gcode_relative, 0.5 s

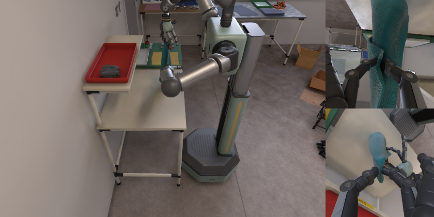R 403 -163 399, 0 -1 -100, -76 64 -1, 0, tips 0 -10 144, 23 78 145, 0 8 146, -23 78 145. L 392 -125 192, 0 -88 -47, 100 1 -1, 0, tips 0 9 146, 23 -95 136, 0 -9 147, -23 -93 136. Base. Camera 366 1243 1039, 4 -74 -67, -100 -3 -2

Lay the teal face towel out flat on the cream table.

T1 G91 G1 X-4.8 Y-0.1 Z7.5 A0.0 B0.1 C-8.5 S0.0
T2 G91 G1 X-4.0 Y13.4 Z11.7 A3.1 B0.0 C0.0 S0.0
T2 M100 (index) 0.0 6.7 4.2
T2 M100 (ring) 0.0 10.8 6.0
